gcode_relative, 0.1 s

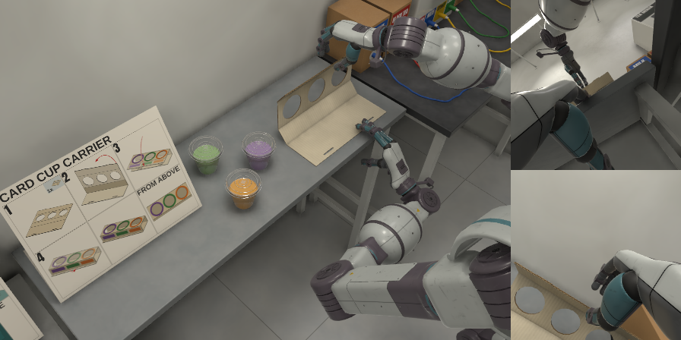R 843 -67 1066, 41 9 -91, 89 17 42, 39, tips 21 27 153, 30 87 154, 6 87 155. L 702 -126 792, 96 15 -24, -24 -3 -97, 119, tips 21 14 152, 30 -137 151, 6 -132 154. Base. Camera -16 805 1982, 53 -38 -76, -58 -82 0

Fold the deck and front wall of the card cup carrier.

T1 G91 G1 X3.4 Y-0.8 Z1.9 A-0.6 B3.7 C-0.2 S58.9
T1 M100 (thumb) 0.0 -3.1 0.0
T1 M100 (index) -0.5 3.2 0.0
T1 M100 (middle) 0.0 3.4 0.0
T2 G91 G1 X0.0 Y0.0 Z0.0 A0.0 B0.0 C0.0 S111.4
T2 M100 (index) 0.2 1.6 0.2
